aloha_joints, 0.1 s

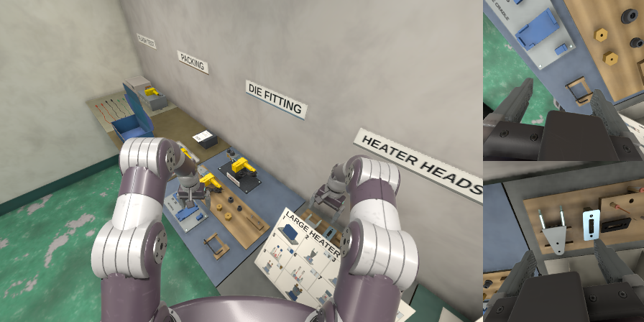R joints 20 46 27 66 3 46 22, 496 -338 142, -8 7 -99, -70 -71 1, 94. L joints 1 43 11 92 0 34 -1, 500 196 177, 0 0 -100, 0 -100 0, 94. Torso joints 802. Base. Camera 27 0 883, 73 1 -69, 1 -100 0
[0.017, 0.750, 0.192, 1.604, 0.000, 0.594, -0.017, 1.00, 0.349, 0.801, 0.478, 1.149, 0.053, 0.809, 0.392, 1.00, 0.802, 0.000, 0.000, 0.000]

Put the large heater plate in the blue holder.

[0.017, 0.750, 0.192, 1.604, 0.000, 0.595, -0.018, 1.00, 0.331, 0.978, 0.434, 1.015, 0.077, 0.844, 0.410, 1.00, 0.802, 0.000, 0.000, 0.000]
